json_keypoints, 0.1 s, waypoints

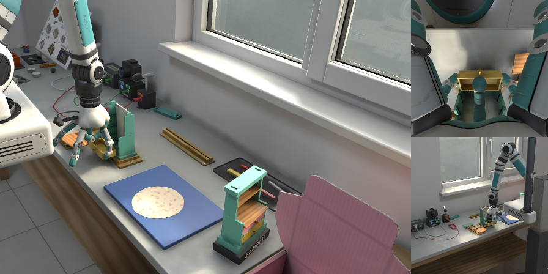R 358 169 819, 0 0 -100, 78 62 0, 115, tips 0 -120 127, 111 -36 130, 34 43 148, 13 -17 94, -50 -18 148. Base. Camera -51 -873 1461, 56 68 -47, 80 -60 7
{"arm": {"points": [357.9, 168.4, 939.3, 305.4, 126.5, 819.1, 411.1, 210.5, 819.5], "thumb": [0.0, -120.2, 126.9], "index": [110.7, -35.9, 130.0], "middle": [34.1, 42.9, 148.0], "ring": [12.7, -17.4, 93.5], "little": [-49.8, -17.9, 147.9]}, "base": [0.0, 0.0, 0.000]}

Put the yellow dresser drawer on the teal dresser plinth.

{"arm": {"points": [360.5, 168.8, 939.3, 314.2, 131.3, 819.1, 407.9, 206.5, 819.5], "thumb": [0.0, -122.0, 125.0], "index": [111.0, -36.0, 129.7], "middle": [23.9, 33.4, 146.6], "ring": [12.7, -17.4, 93.3], "little": [-37.8, -10.5, 145.9]}, "base": [0.6, 0.0, 0.000]}
